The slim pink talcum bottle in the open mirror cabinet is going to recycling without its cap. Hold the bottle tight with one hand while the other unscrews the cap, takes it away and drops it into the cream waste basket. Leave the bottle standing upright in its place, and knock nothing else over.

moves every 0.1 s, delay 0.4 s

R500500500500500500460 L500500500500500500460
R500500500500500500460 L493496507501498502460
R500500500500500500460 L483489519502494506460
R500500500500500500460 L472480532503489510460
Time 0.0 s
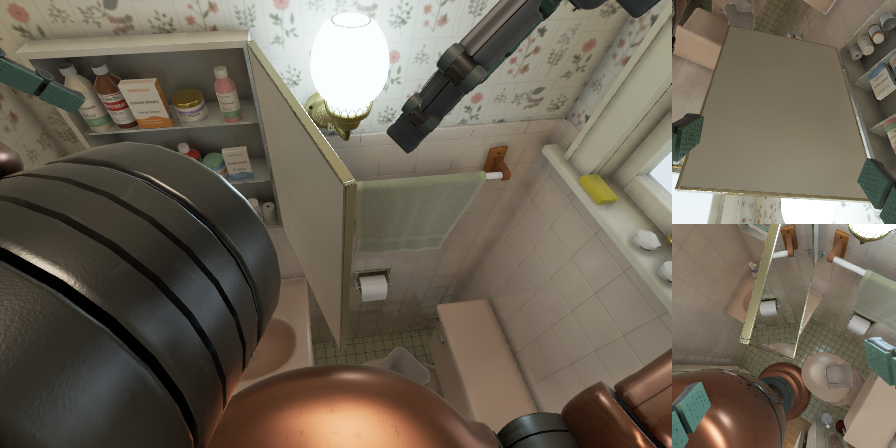C551 R524543318463590523561505579138e612540284 L433558321548580537457484589138e480527259

R499500500500500500460 L464473542504485514460
R499500500500500500460 L459468547505482515460
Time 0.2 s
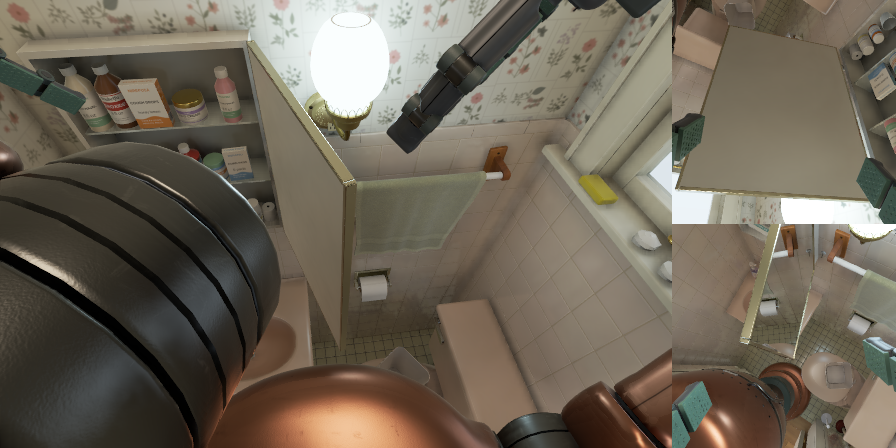C551 R524543318463590523561505579130e612540284 L433558321547580537457484589131e480527259

R500500500500500500460 L458464549506480516460
R500499500500500500460 L458462547507479516460
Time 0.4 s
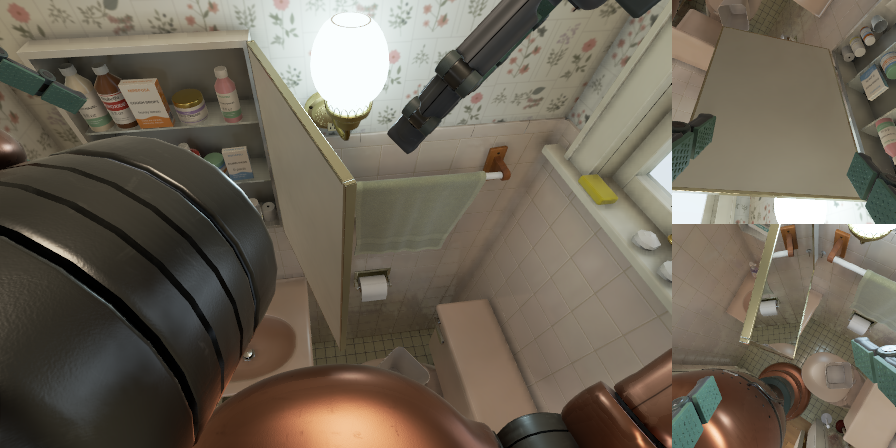C551 R524543318463590523561505579113e612541284 L429556325542581540454481587114e479527262

R500499499500500500460 L460460545507479516467
L462459542508479516500
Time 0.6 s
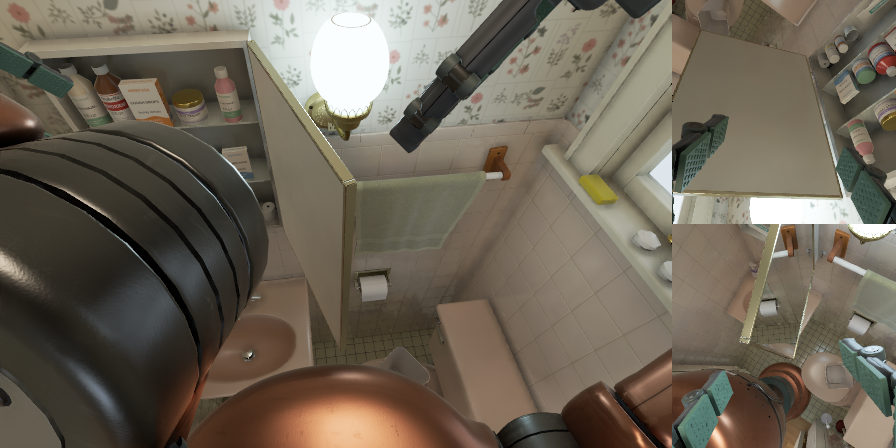C551 R524543318463590523561505579095e612541284 L423551332532584545448475582096e477528266

L464459540508479515500
R500500500 L466460537508478515500
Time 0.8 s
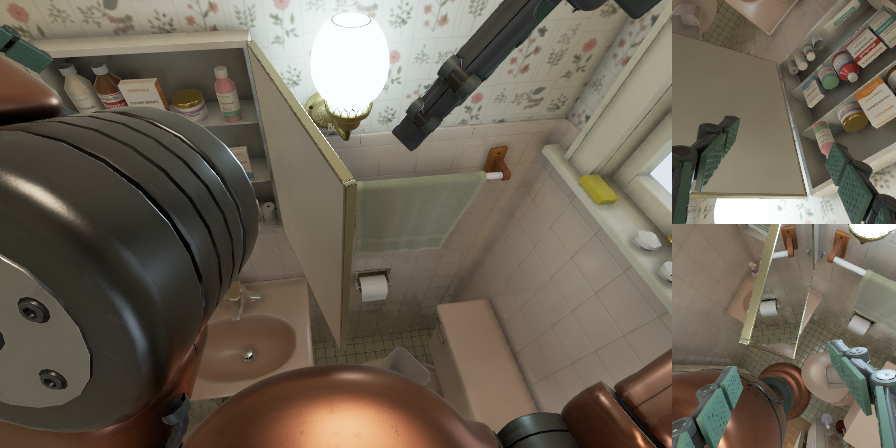C551 R524543318463590523561505579077e612541284 L417545340519584550442468575078e476530271

L468461535508478515500
L470463532508478515500
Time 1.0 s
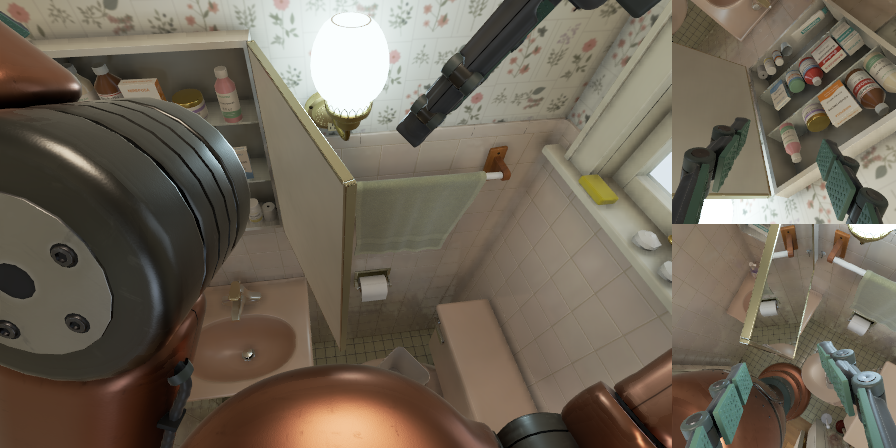C551 R524543318463590523561505579059e612540284 L411539347506584554437461567059e474531275

L472465530508479515500
L474467527508479515500
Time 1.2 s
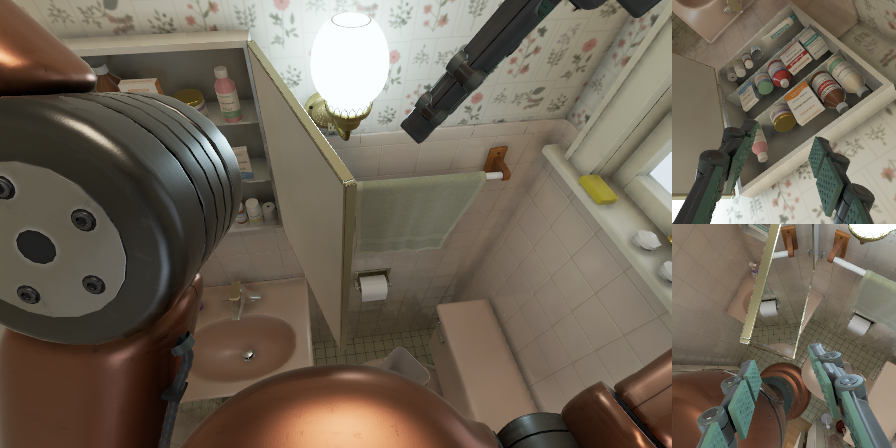C551 R524543318463590523561505579046e612540284 L405533353493582557434453558054e472532279

L475470525508479515500
L477472523508478516500
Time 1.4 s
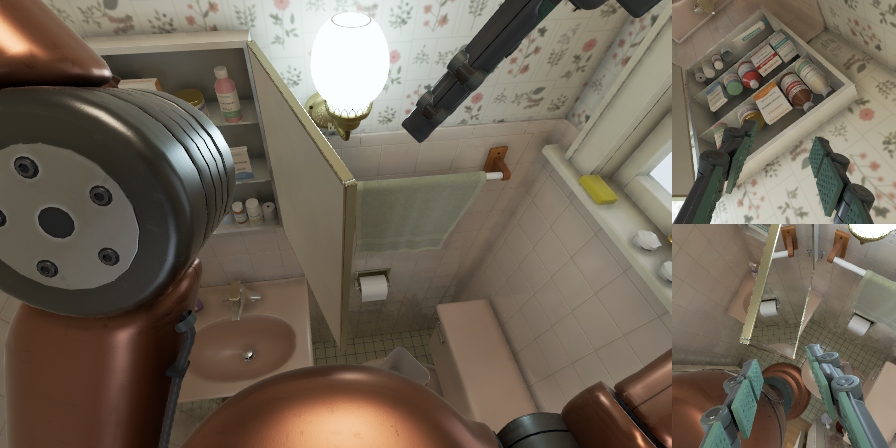C551 R524543318463590523561505579046e612541284 L400527358480578559431446549054e471534282

L479475521508478516500
L481477519507479516500
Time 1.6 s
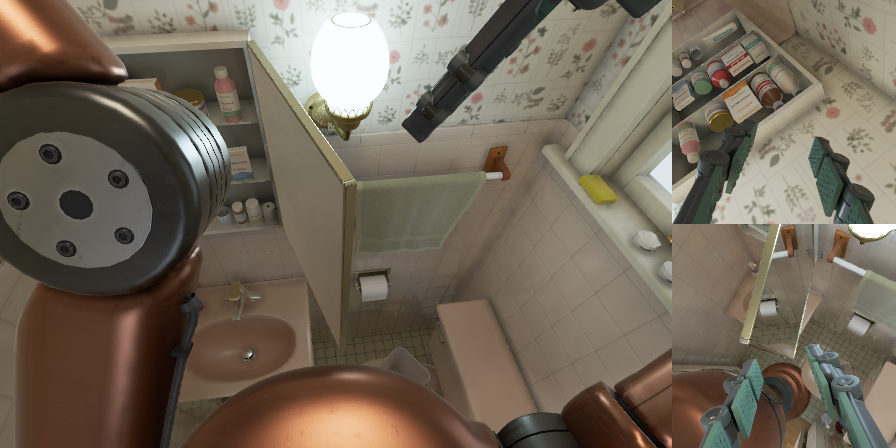C551 R524543318463590523561505579046e612541284 L396522362468574559431439539054e469535286

L483479518507480516500
L483481516507480517500
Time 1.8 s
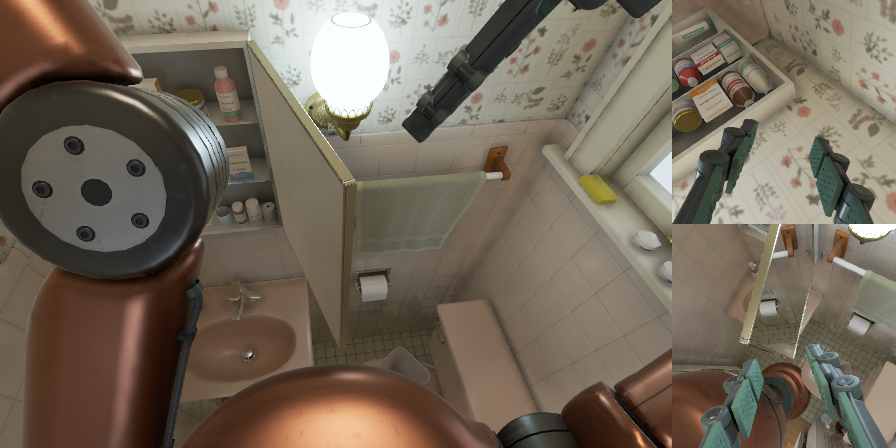C551 R524543318463590523561505579046e612541284 L392517366455569557432432528054e469537289

L484483514507480517500
L485485513507480518500
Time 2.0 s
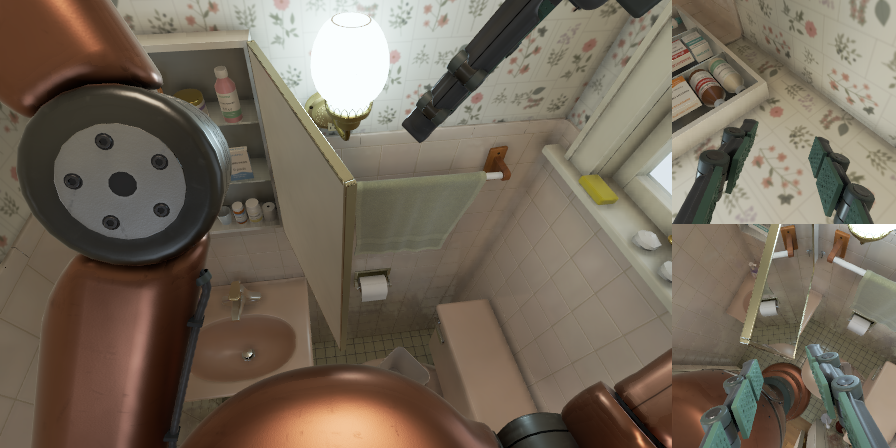C551 R524543318463590523561505579046e612541284 L389514369443562554435426518054e469540293

L486487511507481518500
L489490509506485515500
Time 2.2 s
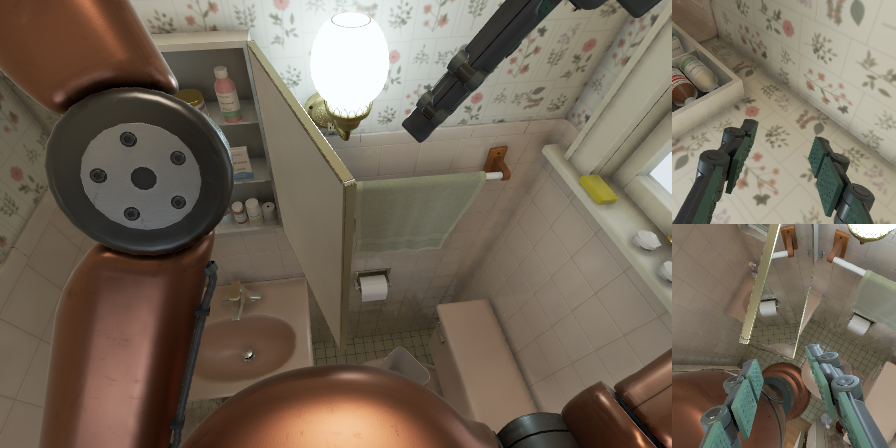C551 R524543318463590523561505579046e612541284 L387511372433555549440420508054e468543296

hold
hold
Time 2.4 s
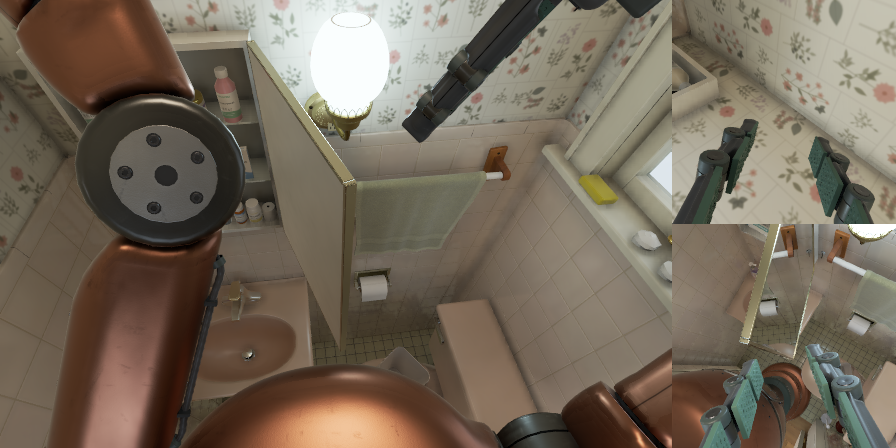C551 R524543318463590523561505579046e612541284 L384508374423547543447415499054e468546300

hold
hold
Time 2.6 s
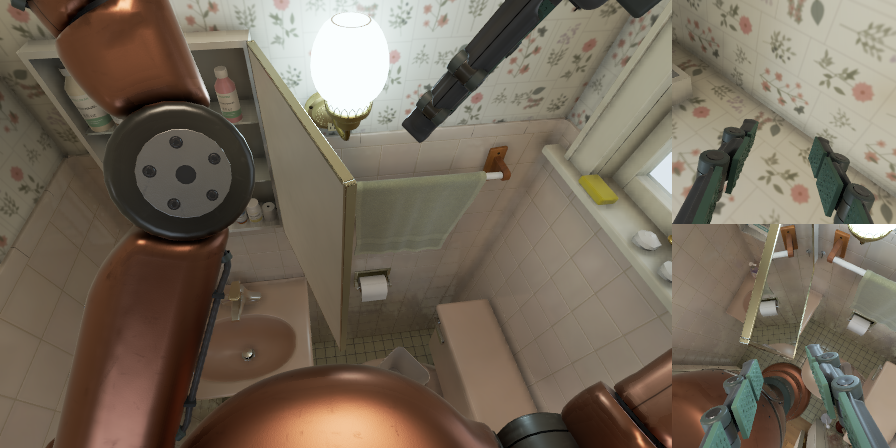C551 R524543318463590523561505579046e612541284 L382506376415539537456411491054e468550303

hold
L500500501501499501500
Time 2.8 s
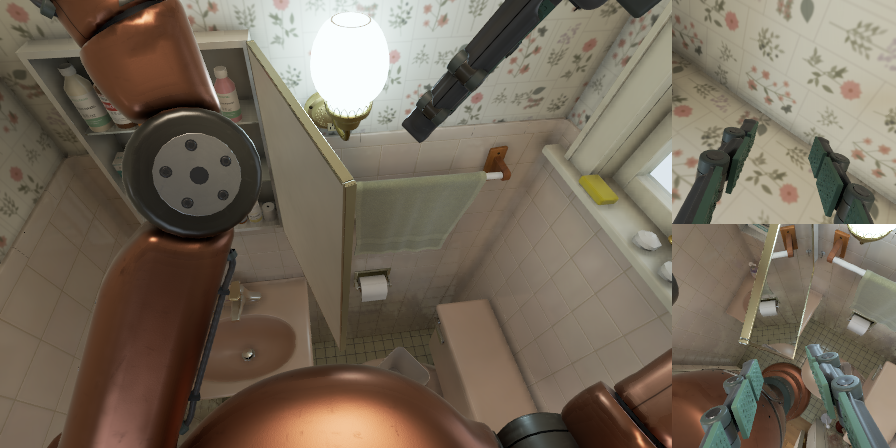C551 R524543318463590523561505579046e612540283 L382506376413535534459409489054e468552304

L498499503501497503500
L496497503503494506500
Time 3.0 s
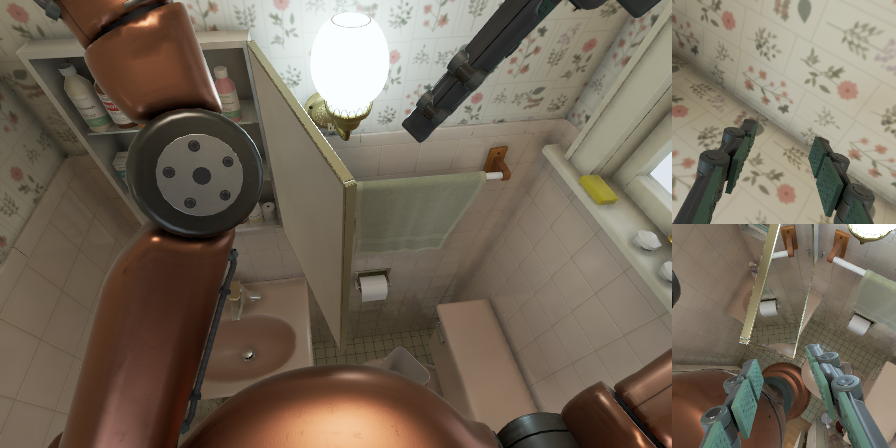C551 R524543318463590523561505579046e612541284 L381506376412534534460409488054e469552305

L495495504503493508500
L494495504504491510500
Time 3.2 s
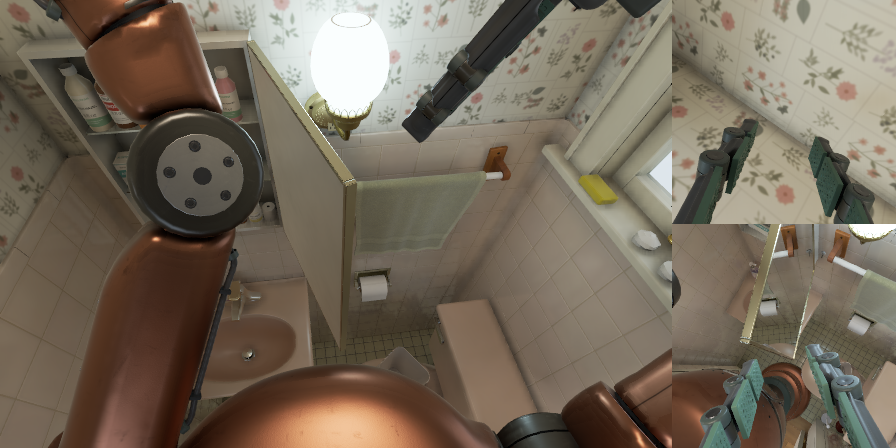C551 R524543318463590523561505579046e612541284 L381506376412534534460409488054e469552305

L493494505505489513500
R500502502499500500500 L493493505506487517500
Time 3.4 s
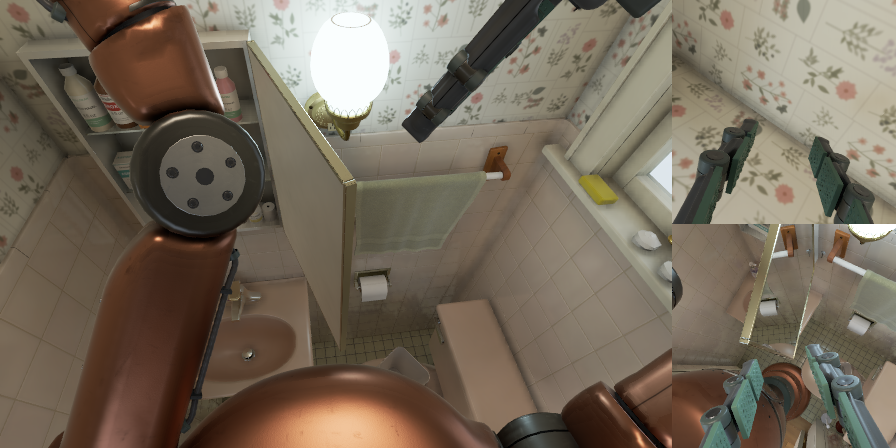C551 R524543318463590523561505579046e612541284 L381505377411532532462408486054e469553306

R504512509494501503500 L493493506507487520500
R507525519488502506500 L494493506508487522500
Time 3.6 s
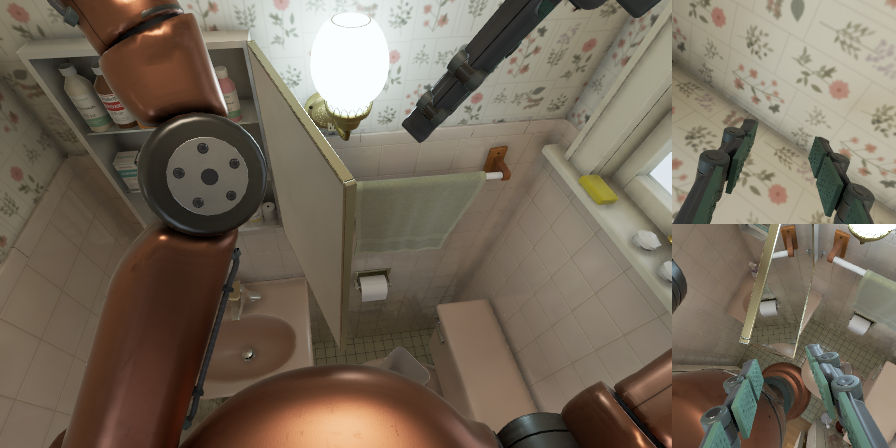C551 R524543318463590523561505579046e612541284 L380505378408527529467407483054e468555307

R511538527483502509500 L494493505508488523500
R512546532479502511500 L497493505508488523500
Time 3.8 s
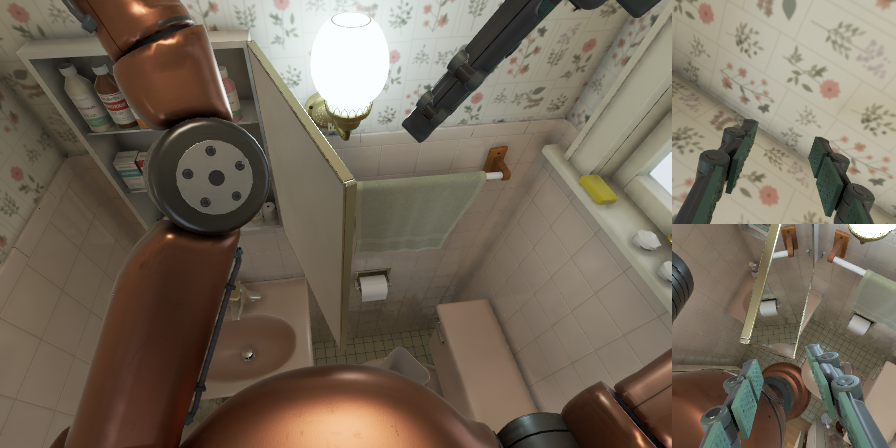C551 R524543318463590523561505579046e612541284 L379504378405519523476406478054e468559310

R510551533478503512500e525535515 L498494504507490524500e497540520
R507554532477503513500e524535513 L498494502507491524500
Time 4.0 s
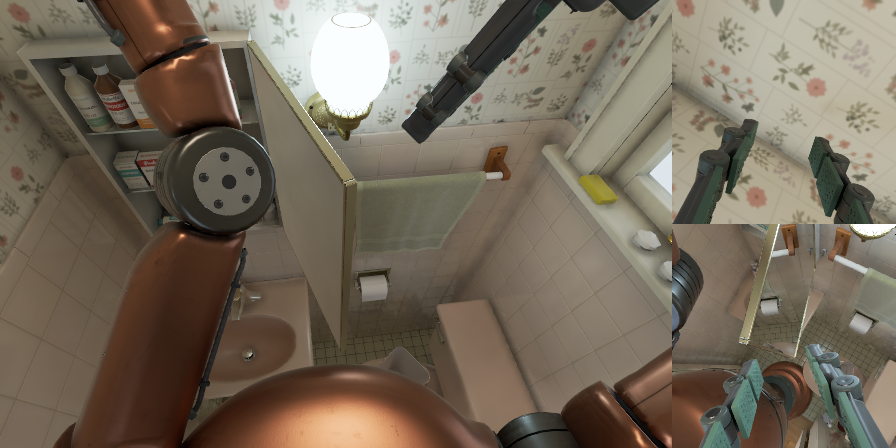C551 R525546321462590519562510578046e614543286 L378503379402507517488405473054e469564314

R503557530478503513500 L498496501506492525500
R500558529478504514500 L498496500506494526500
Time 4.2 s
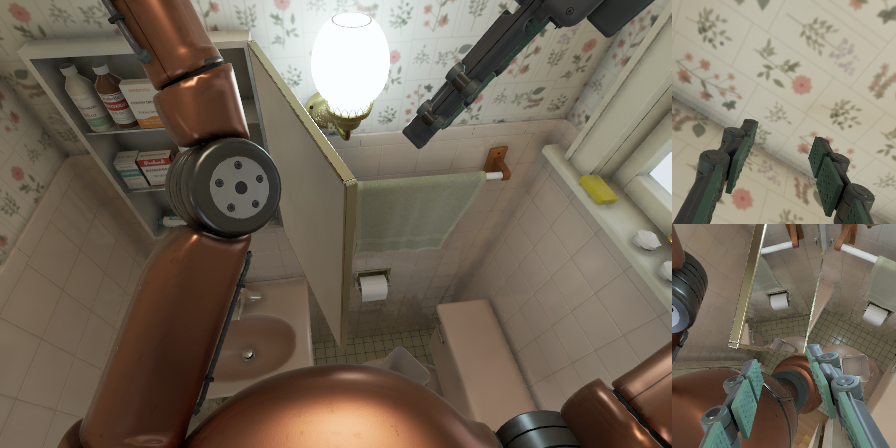C551 R527553325457590510562521576046e617548288 L377501380401495511502405468054e468570317

R497561528478504514500 L500498501505495527500
R494562529478505514500 L501500501504497527500
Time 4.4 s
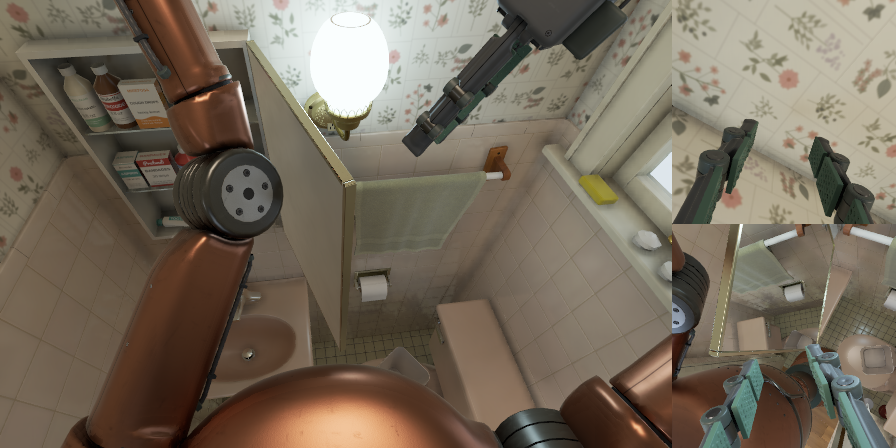C551 R528561330451587500561534571046e620553290 L376501380402482505515408465054e467576320

R491564527479505514500e511531514 L503502501503498527500
R488565526479506515500e509530514 L503503499501499527500
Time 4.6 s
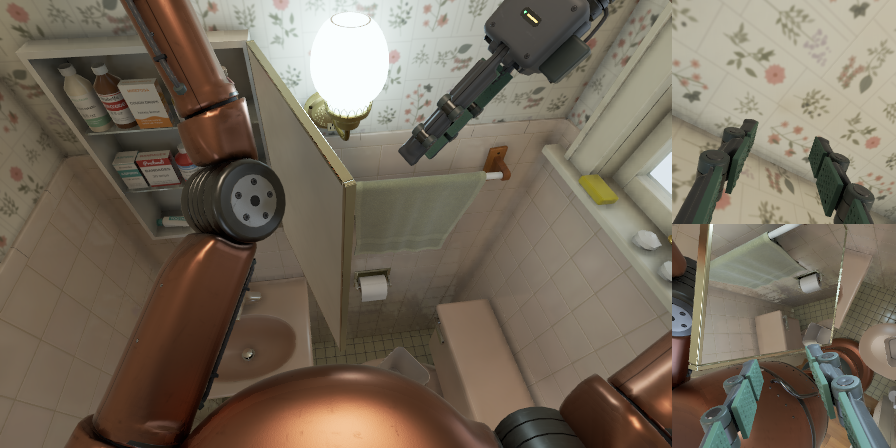C551 R528570335445583491559547566046e624558293 L376500380405469501529412463054e467584323

R485566524480507515500 L503505498500500527500
R483567523481508516500 L503506496498501527500
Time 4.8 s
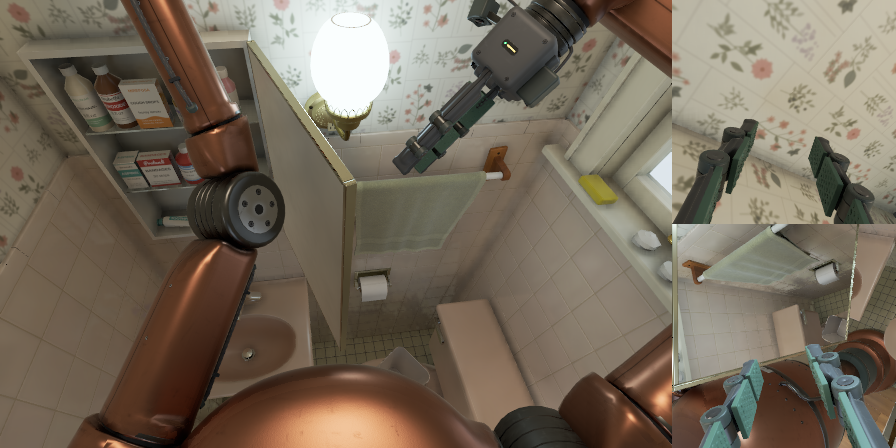C551 R528580340438577482557559558046e626564295 L376500381411455498542418461054e465592326

R481568523482509515500 L504509496496502527500
R479569522482510515500 L505511496495502526500
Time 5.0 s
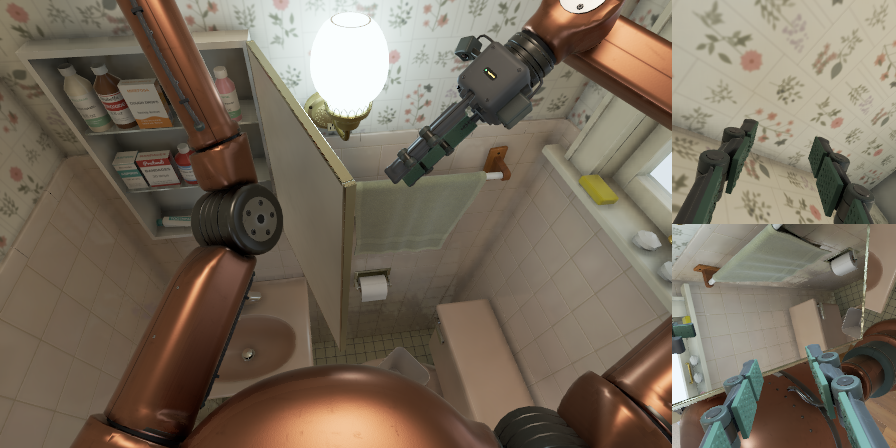C551 R526590344432569475553569549046e627568297 L377500381418443497553425461054e462600328

R478569521483512515500e502535519 L507513496493503526500
R477569520483513515500 L508514495492503525500
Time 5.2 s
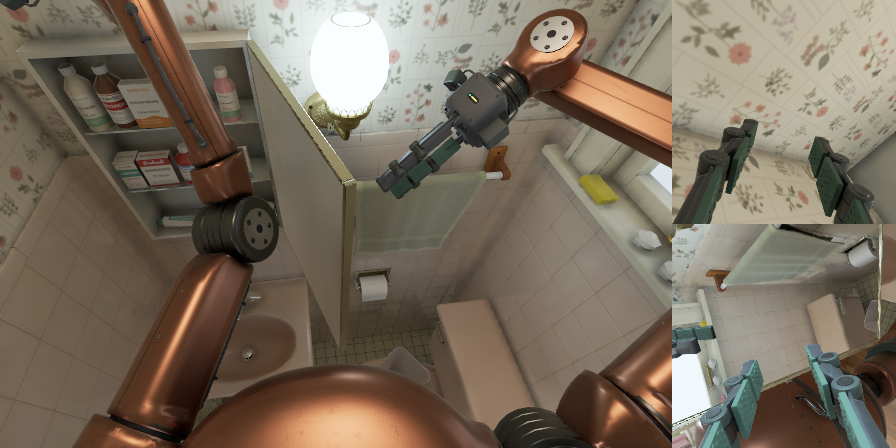C551 R524600348426560471548578539046e629573300 L377501380427432497563433461054e459609330

R477568519484515514500 L509516494490504525500
R477568519484516513500 L511518494488504524500
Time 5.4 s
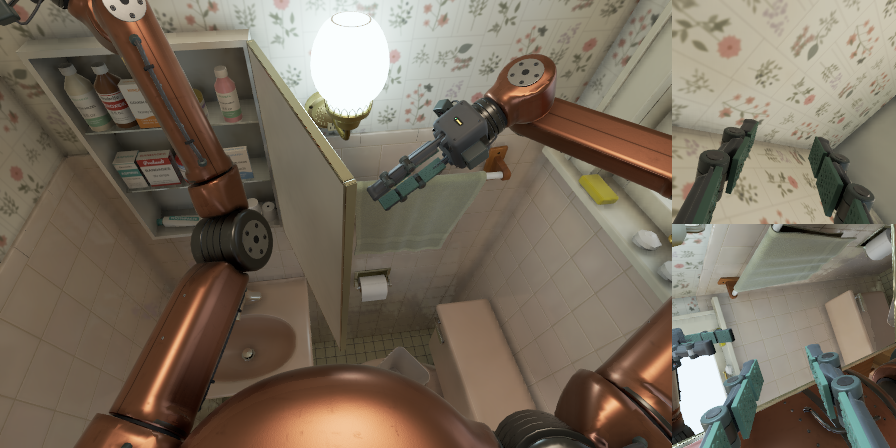C551 R521610351420551469543585529046e629579303 L378502380437422500572442462054e455619330

R477568518485518511500 L513520495487504523500
R478568518485519510500e500544513 L515522497485504522500
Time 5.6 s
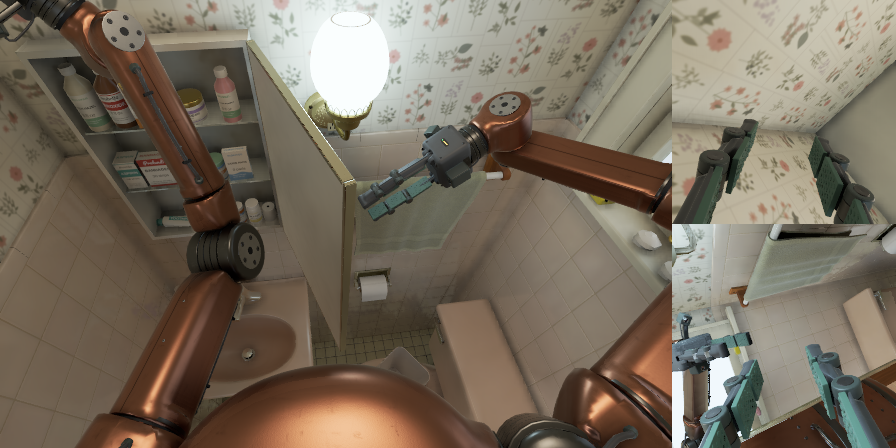C551 R517621355414541470537591518046e629584306 L379504379448415504578450463054e449628330

R480568517485520508500 L517523497484504522500
R482568517485521507500 L518525498483504521500
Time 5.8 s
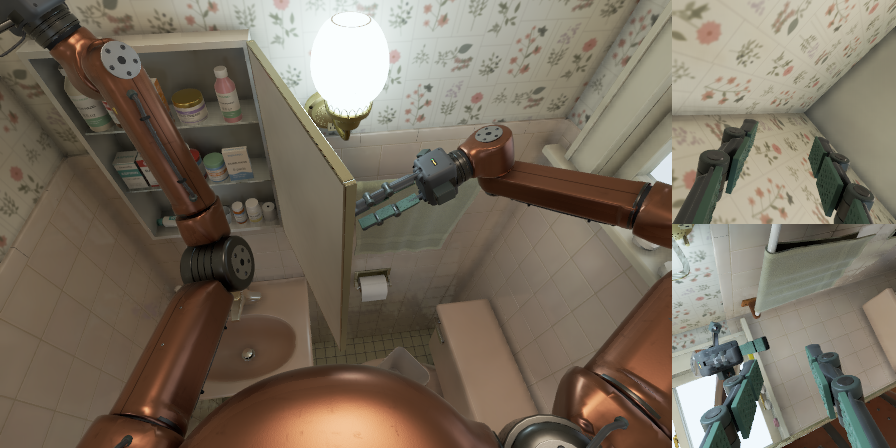C551 R514632358409532474531595507046e630591309 L381507378460409510583459463054e443637329

R484567516485522505500 L520527499482504520500
R486566516485522503500 L522529500481504519500
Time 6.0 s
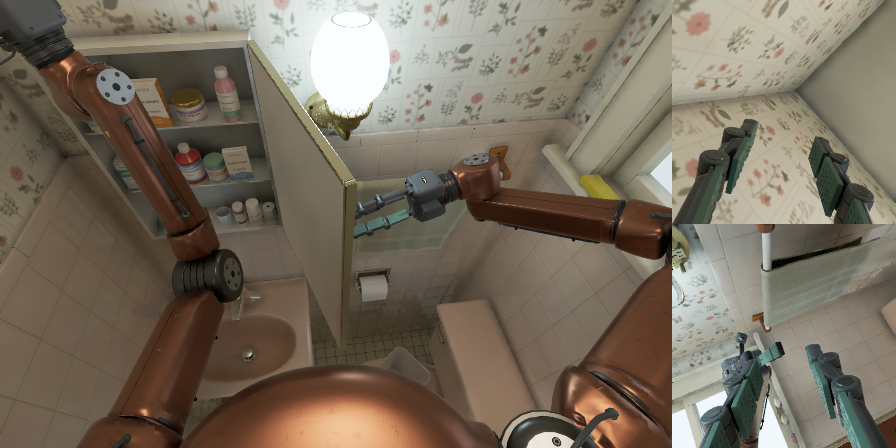C551 R510642361405525480526597496046e630598312 L383510378471406518587466464054e436645327

R489565515485522501500 L523531502480504518500
R491565514485521499500e502552494 L524533503479504517500
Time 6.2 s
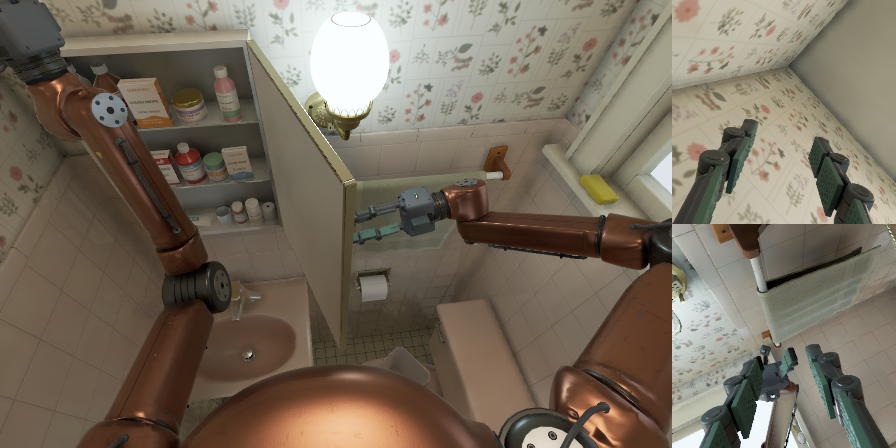C551 R507653364403519488521597486046e629605313 L386514378482405527590473465054e429651324

R493564511484521497500e502553490 L524536504479503516500
R496564510484521495500e503554485 L525537505478503515500
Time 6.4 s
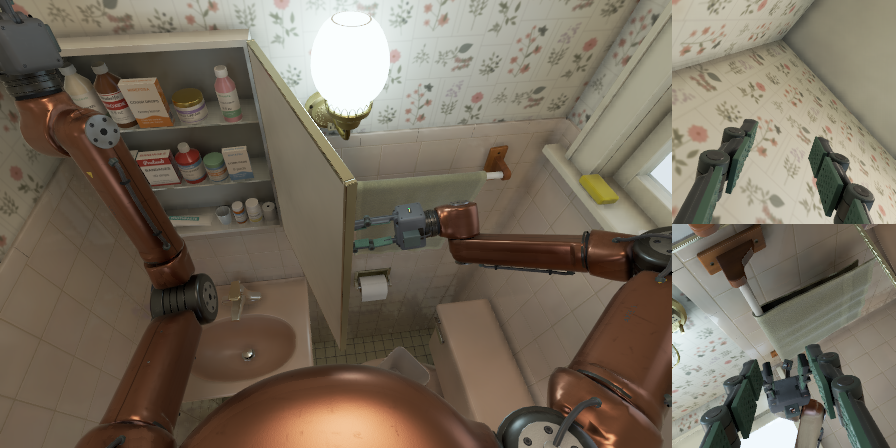C551 R505663366401516498516596476046e630614314 L389518378492407537591479466054e422657321

R498563507483520494500 L525539506477503514500
R501562505483519492500 L526541507477502513500
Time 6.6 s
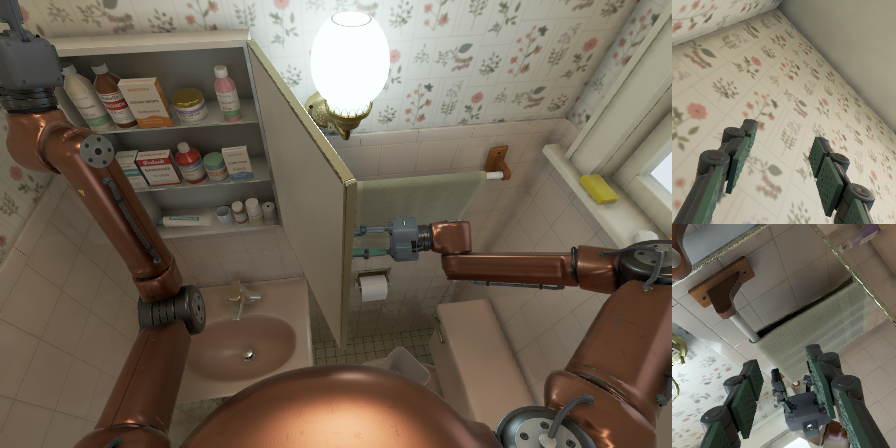C551 R503673369402516508513593466046e630622313 L393523378502412547592483466054e416662317

R504560502482517491500 L527543508476502512500
R506558499482516490500 L527544508476501512500
